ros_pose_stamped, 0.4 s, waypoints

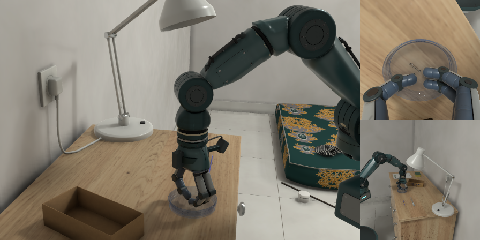R 325 413 12, -3 0 -100, -100 -6 3, 8, tips 0 -11 108, 10 11 109, -10 11 109. Camera -256 875 450, 76 -56 -34, -59 -81 2
pose: {position: {x: 0.3254, y: 0.4127, z: 0.0119}, orientation: {x: 0.728, y: -0.686, z: -0.009, w: 0.010}}
gripper: {position: 0.0077}
thumb: {thumb_x: 0.0000, thumb_y: -0.0113, thumb_z: 0.1083}
index: {index_x: 0.0097, index_y: 0.0108, index_z: 0.1092}
middle: {middle_x: -0.0097, middle_y: 0.0108, middle_z: 0.1092}

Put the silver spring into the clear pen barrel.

pose: {position: {x: 0.3262, y: 0.4121, z: 0.0000}, orientation: {x: 0.725, y: -0.689, z: -0.010, w: 0.010}}
gripper: {position: 0.0081}
thumb: {thumb_x: 0.0000, thumb_y: -0.0114, thumb_z: 0.1083}
index: {index_x: 0.0097, index_y: 0.0115, index_z: 0.1090}
middle: {middle_x: -0.0097, middle_y: 0.0115, middle_z: 0.1090}
